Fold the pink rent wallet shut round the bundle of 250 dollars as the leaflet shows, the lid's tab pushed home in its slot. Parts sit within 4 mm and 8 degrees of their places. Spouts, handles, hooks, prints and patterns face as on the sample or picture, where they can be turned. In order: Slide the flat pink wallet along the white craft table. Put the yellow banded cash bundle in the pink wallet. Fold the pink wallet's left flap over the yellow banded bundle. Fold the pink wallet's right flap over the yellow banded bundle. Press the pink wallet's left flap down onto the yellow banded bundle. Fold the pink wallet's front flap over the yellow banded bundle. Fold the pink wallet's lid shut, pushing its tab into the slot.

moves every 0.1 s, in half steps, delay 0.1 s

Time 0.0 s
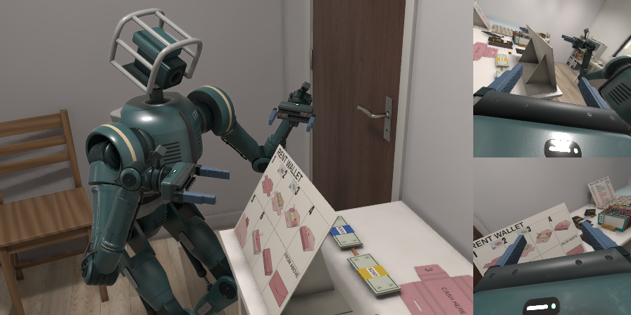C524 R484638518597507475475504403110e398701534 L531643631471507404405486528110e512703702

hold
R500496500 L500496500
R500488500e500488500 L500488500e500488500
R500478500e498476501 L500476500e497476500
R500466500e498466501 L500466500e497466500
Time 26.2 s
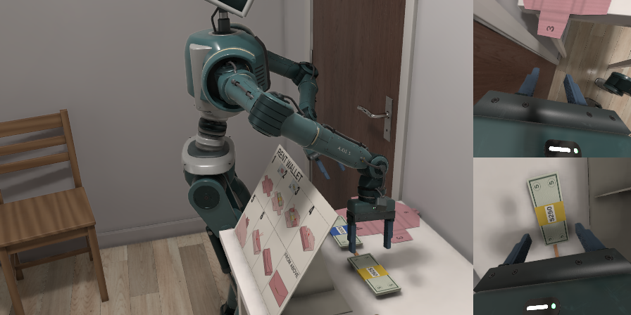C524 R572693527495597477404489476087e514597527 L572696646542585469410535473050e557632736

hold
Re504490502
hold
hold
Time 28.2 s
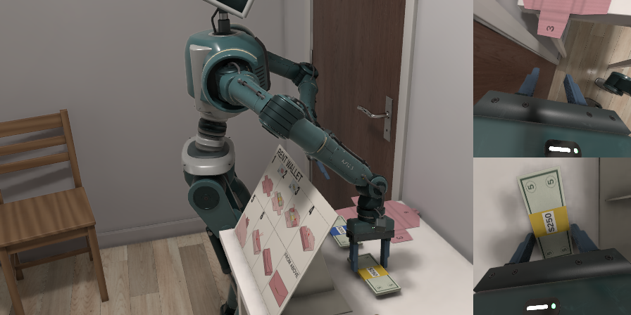C524 R571705524495597477404490476068e519600529 L572696646542585469410535473050e557633736

R500500500500500500496
hold
R500500500500500500496
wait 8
R500496500
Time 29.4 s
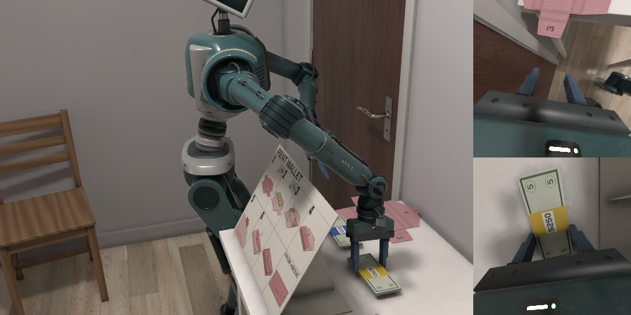C524 R571705524495597477404490476065e519600529 L572696646542585469410535473050e557633736

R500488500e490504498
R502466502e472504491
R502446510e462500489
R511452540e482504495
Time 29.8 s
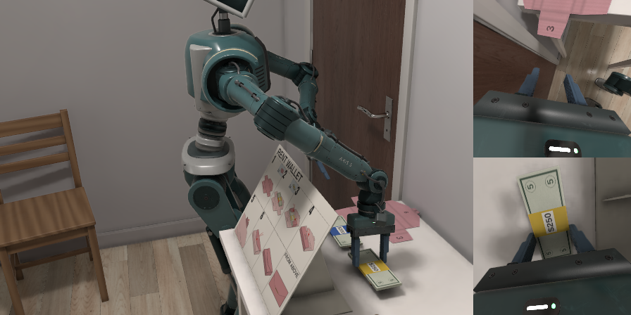C524 R571698525495597477404490476065e513600527 L572696646542585469410535473050e557633736

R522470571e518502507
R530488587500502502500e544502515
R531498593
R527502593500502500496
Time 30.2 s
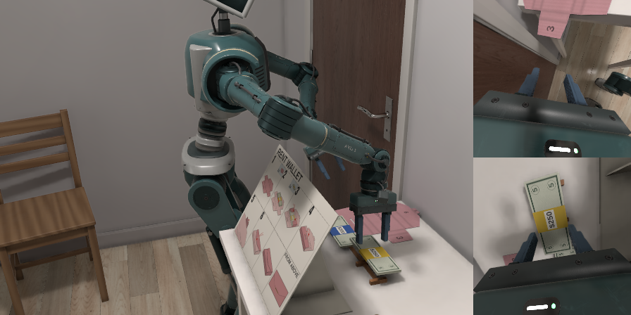C524 R578694545495597477403490477062e521601530 L572696646542585469410535473050e557633736

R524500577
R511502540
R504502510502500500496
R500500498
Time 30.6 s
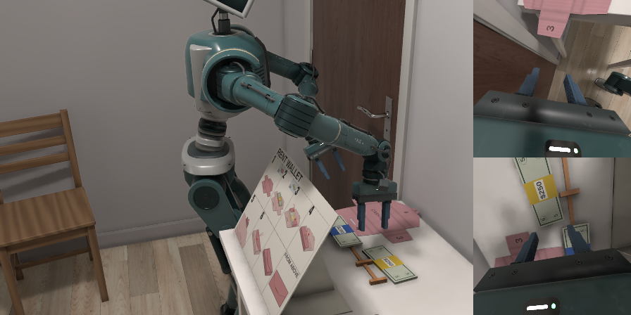C524 R580694553495597477403490477054e527602533 L572696646542585469410535473050e557633736

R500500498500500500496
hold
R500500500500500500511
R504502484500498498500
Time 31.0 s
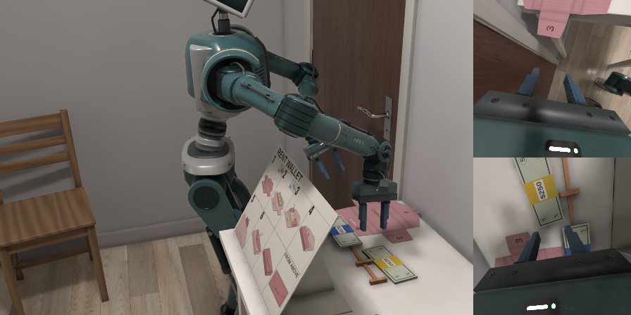C524 R580694553495597477403490477050e527602533 L572696646542585469410535473050e557633736

R511506460502496494526
R516510440502492492500
R518510426502490490517
R518510430502492490500
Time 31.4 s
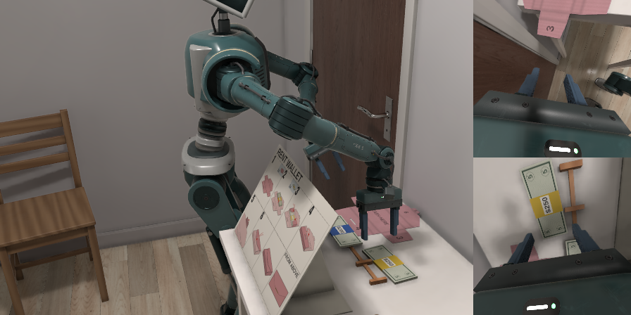C524 R583696541501598479404495472084e523602531 L572696646542585469410535473050e557633736

R516508444502494490500
R511504466502494494500
R504502486500498498500
hold
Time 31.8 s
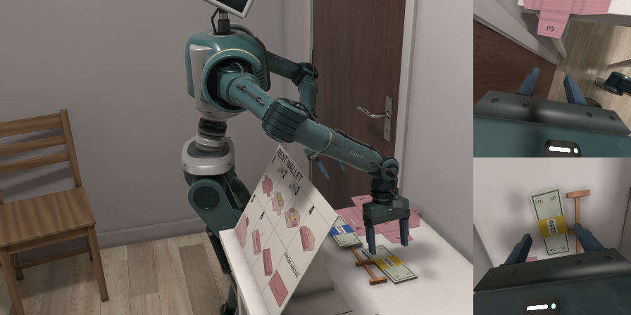C524 R586697533506598480405500469084e520603530 L572696646542585469410535473050e557633736

hold
R500504500500500500495
R502528498
R504550494
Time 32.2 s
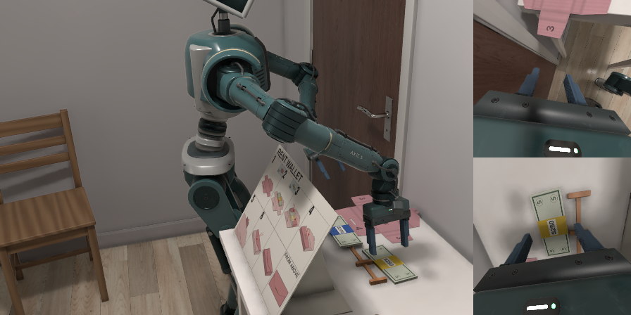C524 R586702532506598480405500469079e521604531 L572696646542585469410535473050e557633736

R502550492
R502538494e520508511
R500520498
hold
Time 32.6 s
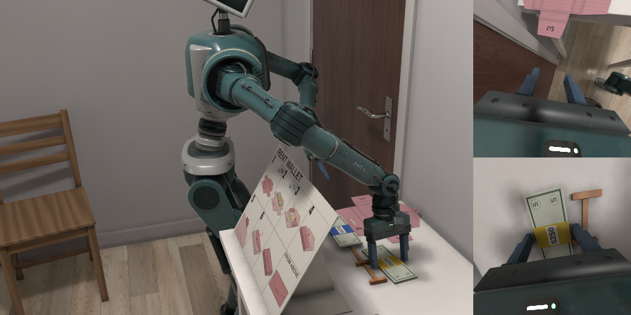C524 R586708531506598480405500469079e526606533 L572696646542585469410535473050e557633736

hold
R500500500500500500495
hold
R500500500500500500495
hold
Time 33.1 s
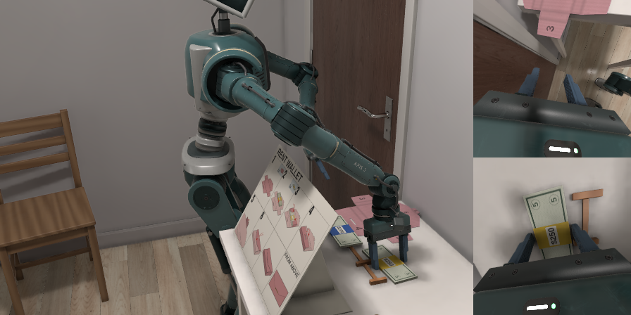C524 R586708531506598480405500469070e526606533 L572696646542585469410535473050e557633736

R500500500500500500495
hold
R500500500500500500495
hold
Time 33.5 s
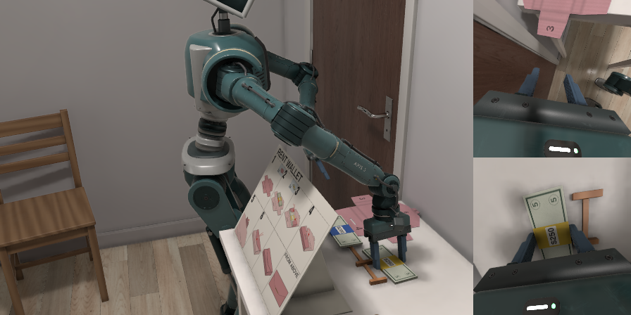C524 R586708531506598480405500469065e526606533 L572696646542585469410535473050e557633736

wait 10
R500498500
R500494500
R500478500
R502452504
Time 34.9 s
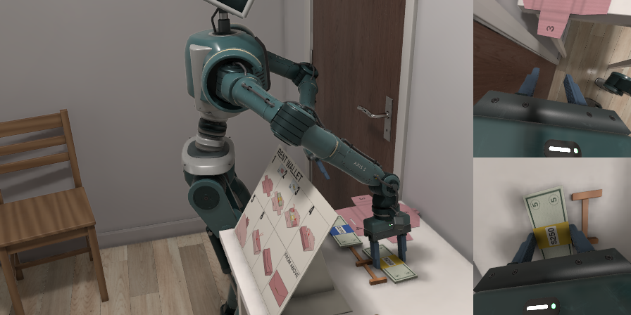C524 R586706531506598480405500469065e525606532 L572696646542585469410535473050e557633736

R503446522500502500500
R507464552500504500500
R512484572500504500500
R514496580500504500500
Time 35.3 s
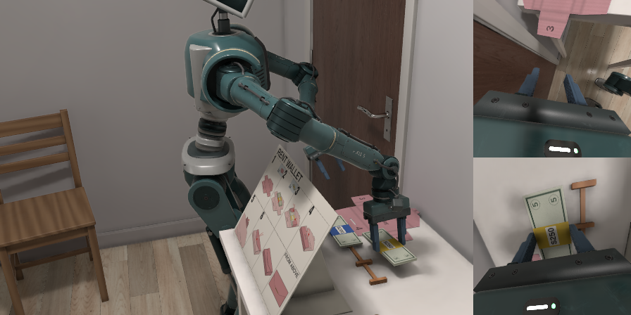C524 R588698541506598480404500471065e525603532 L572696646542585469410535473050e557633736

R512500582500504500500
R512502582502504500500e541500523
R512502580502504502500e545498527
R514500580500504502500
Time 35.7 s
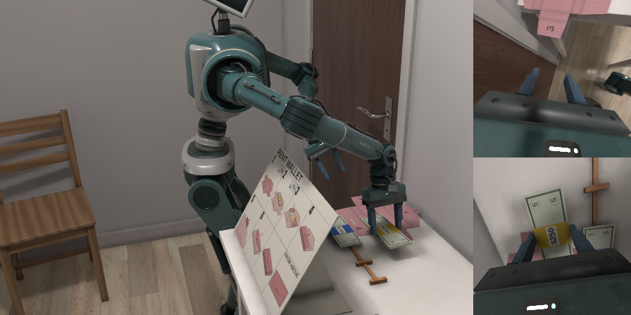C524 R591698561505598480403500474065e534604537 L572696646542585469410535473050e557633736

R512502582500504500500
R512502580500504500500
R512502580500504500500
R514500580502504500500
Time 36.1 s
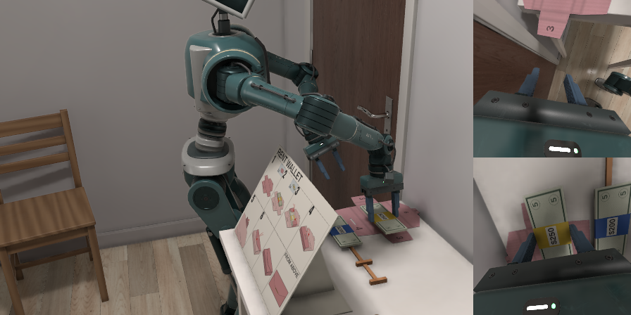C524 R594699577505598479403500477065e544606545 L572696646542585469410535473050e557633736

R512504572502504500500e541508543
R510510560e537504541
R505510540500502500500e523508529
R501504518e510506512
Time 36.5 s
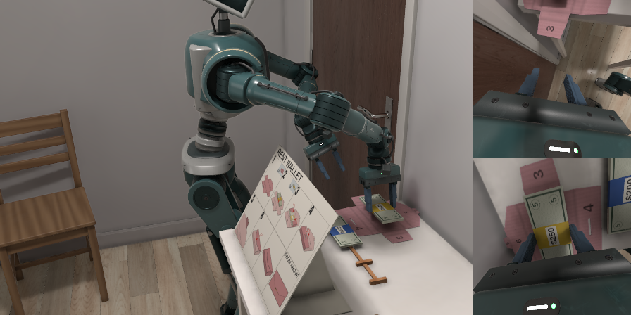C524 R596700591504598480402500480065e551607553 L572696646542585469410535473050e557633736

hold
hold
hold
hold
R502518498500500500490
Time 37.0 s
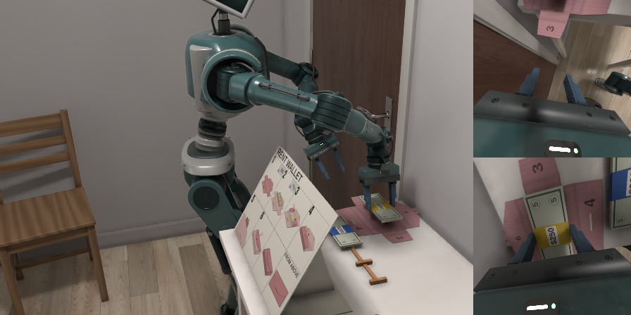C524 R596700591504598480402500480065e551607553 L572696646542585469410535473050e557633736

R502536498
R500536498
R500524500500500500513
R500512500
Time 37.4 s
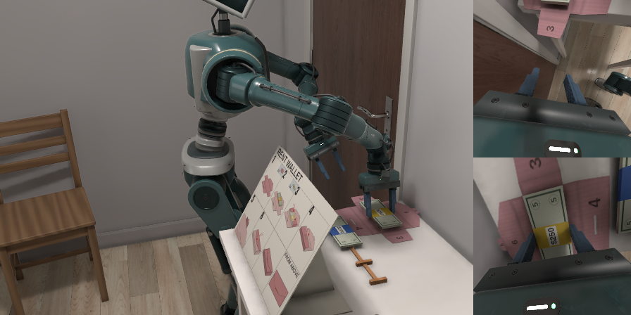C524 R596707591504598480402500480065e552611555 L572696646542585469410535473050e557633736

hold
hold
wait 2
R500498500
R500492500
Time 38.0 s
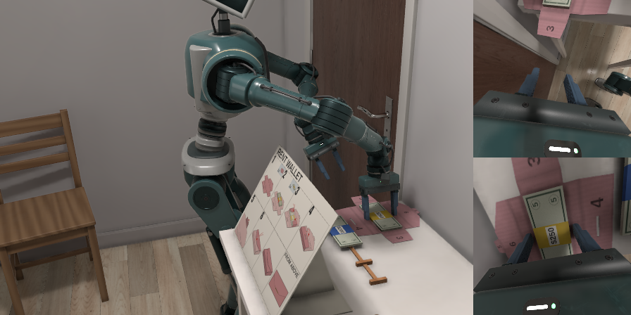C524 R596707591504598480402500480078e552612555 L572696646542585469410535473050e557633736

R500484500500500500485
R500470498508500506500
R498462492516500512464
R501478480521500519500
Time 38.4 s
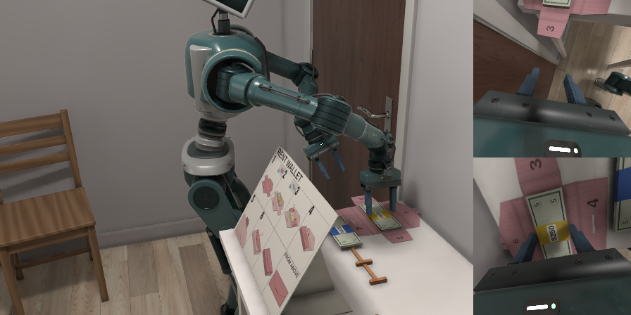C524 R596702590499599486402496480056e550609552 L572696646542585469410535473050e557633736

R503498470525502523460 L502502496502500500485
R505506466525502523465 L518510485506500502500
R505508466525502521462 L539520469512498504467
R503516474522500517500 L551526457516498506500
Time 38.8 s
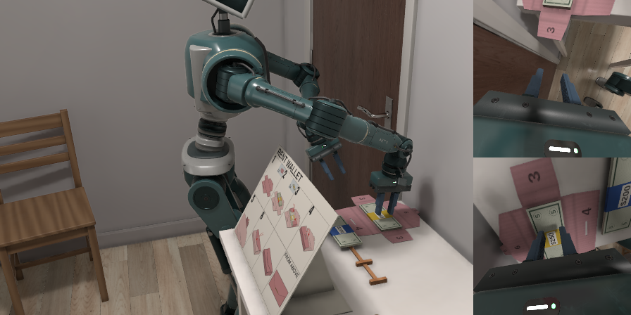C524 R597702583482598505404484479020e548612550 L576698642541587473410534474027e559633730

R503526482516500512500 L555530452518498507473
R500530490508500506500 L549526459514498504500
R500528498502500502500 L537520471510498504500
R500518500 L518512485506498502500
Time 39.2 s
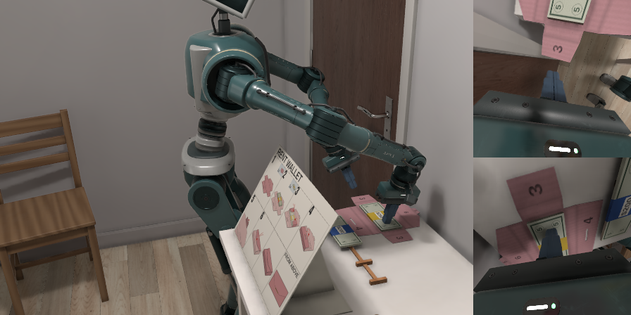C524 R597706581476596513405480478000e548616552 L587704633537591484409533477000e560633714

hold
hold
hold
hold
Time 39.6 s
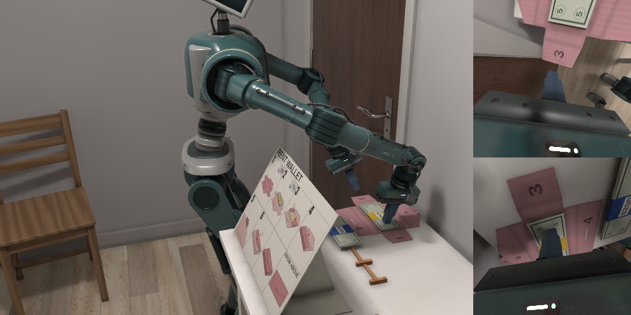C524 R597706581476596513405479478000e548616552 L587704633538591484409533477000e560633713

hold
L506502498
hold
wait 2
L502522494
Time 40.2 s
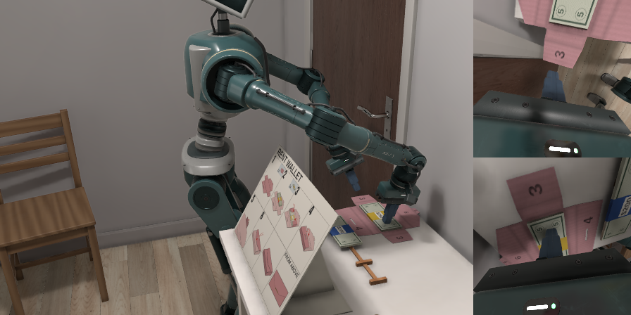C524 R597706581476596513405479478000e548616552 L587704632538591484409533477000e560633713

L502538490
L502526486
L504508486500498500500
L506502486
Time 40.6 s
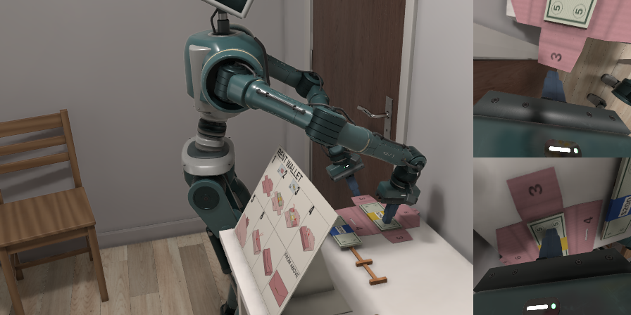C524 R597706581476596513405479478000e548616552 L588709630538591485409533476000e558635709

L504502488
L504498492
L504494494
L504488494
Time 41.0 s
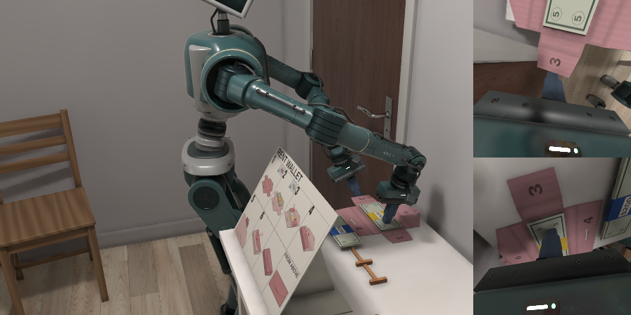C524 R597706581476596513405479478000e548616552 L588709629538591485409533475000e558635708

L502484492
L504478488
L505474482
L507474474
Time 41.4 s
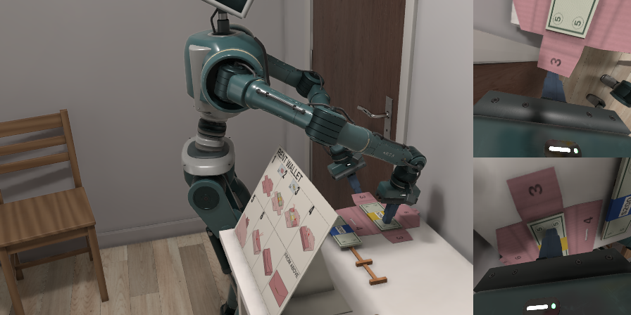C524 R597706581476596513405479479000e548616552 L588705628538591485409533475000e559633708

L507478472
L509484470
L509490472
L507496476
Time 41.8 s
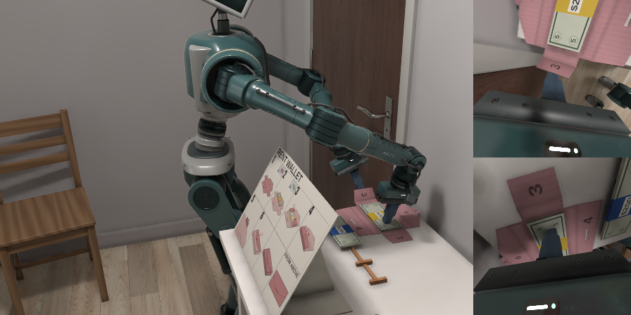C524 R597706581476596513405479478000e548616552 L589700622538591485409533476000e559631702

L504504484
L502516494
L502526502
L500528506
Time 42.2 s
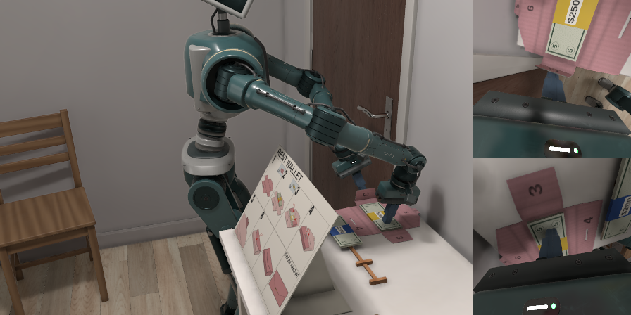C524 R597706581476596513405479478000e548616552 L590702620538591485409533476000e558633700

L500528506
L502526502
L502524500
L504516492
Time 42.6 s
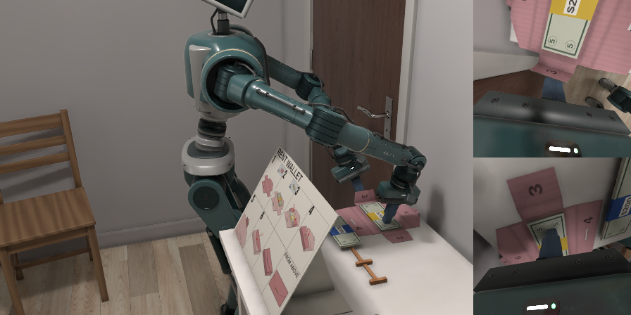C524 R597706581476596513405479478000e548616552 L590707621538591485409533476000e557635700

L506506484
L504496488
L502490490498502500500
L502488490
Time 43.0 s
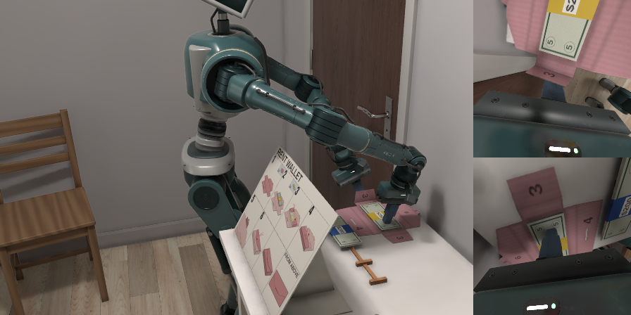C524 R597706580476596513405479479000e548616552 L590708620538591485409534476000e557635698

L502486492
L502486490
L502486490498500500500
L504488490
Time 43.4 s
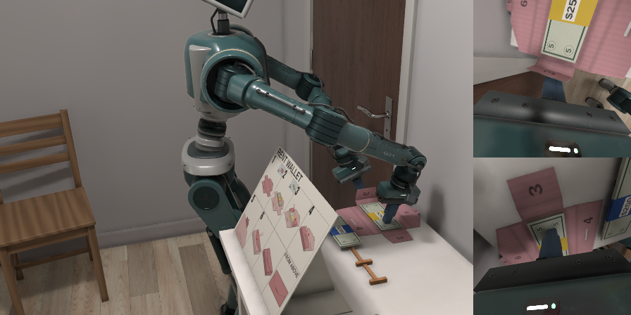C524 R597706580476596513405480479000e548616552 L590705618538591484409533476000e557633698

L504490490498500500500
L504492488
L504496486496502500500
L506500486494502500500
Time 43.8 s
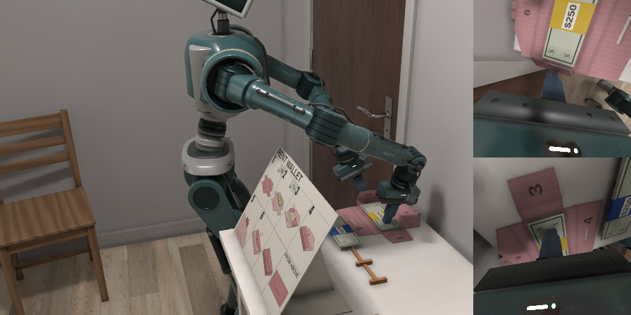C524 R597706580477596513405480479000e548616552 L591702616538591482409533476000e558633697

L504502486494500500500
L502496484494500496500
L501488480490502494500
L501488476488502492500
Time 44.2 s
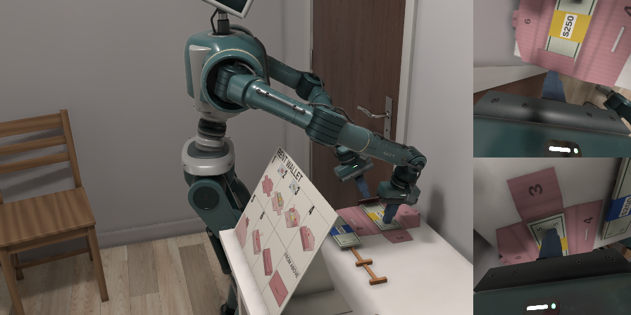C524 R597706580476596513405480479000e548616552 L591701613540589478410534475000e557633697

L503494476490502492500
L501500474490502490500
L503502474490500488500
L503504478494500488500
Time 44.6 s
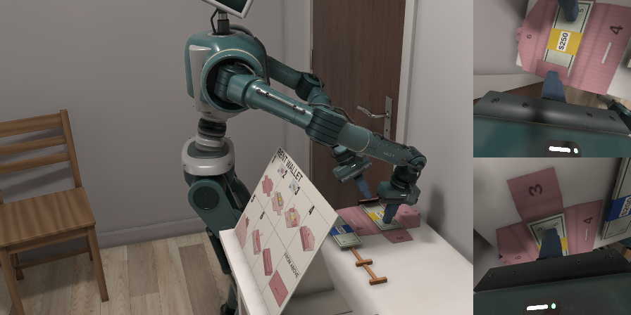C524 R597706580476596513405480478000e548616552 L591700608546584470412539473000e556634696

L501504480496500488500
L500508484498498488500
L500512488502496488500
L500514492504496488500
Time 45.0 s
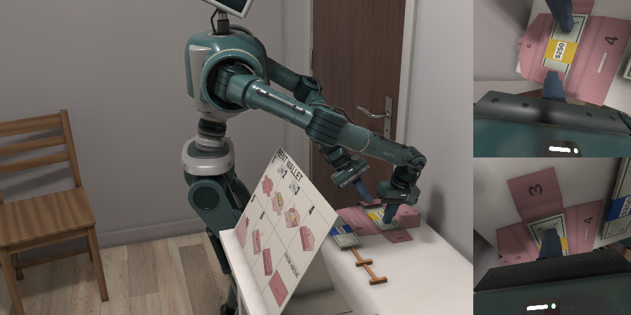C524 R597706580477596513405480478000e548616552 L591701604554578469417546471000e554636692

L500514496504498488500
L502510500
hold
hold
